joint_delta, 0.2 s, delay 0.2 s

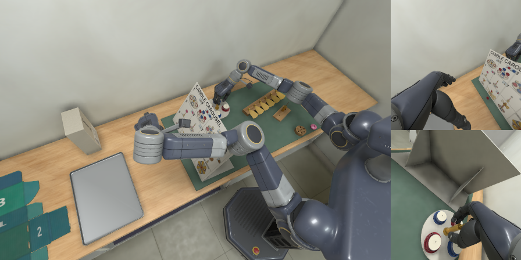R joints 28 77 -69 39 99 -76 -67, 649 -190 94, 0 0 -100, 32 95 1, 23, tips 15 29 124, 24 65 126, 6 68 126, -10 40 66, -22 40 59. L joints -9 111 75 60 -55 -107 -57, 601 291 387, 2 -23 -97, -93 35 -10, 96, tips 15 12 123, 21 -106 124, 4 -106 125, -13 -107 122, -28 -104 102. Torso joints 536. Base. Camera 297 474 981, 32 -40 -86, -74 -67 4

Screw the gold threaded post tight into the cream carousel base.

R468514511424505490460496t500500500i500500500m500492498r500500500l501500499 L500500500499500501501500 B500500500
